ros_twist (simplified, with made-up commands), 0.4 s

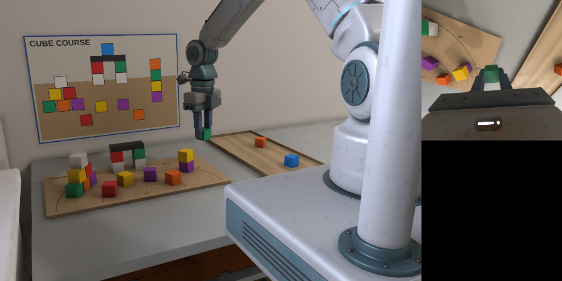R 622 48 98, 1 -1 -100, 41 -91 1, 29. Base. Camera -318 469 382, 87 -41 -29, -43 -90 -1

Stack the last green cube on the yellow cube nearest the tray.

twist: {linear: {x: -0.093, y: 0.150, z: 0.022}, angular: {x: 0.00, y: 0.00, z: 0.35}}
gripper: {position: 0.000}
cmd_vel: {linear: {x: 0.000, y: 0.000}, angular: {z: 0.000}}
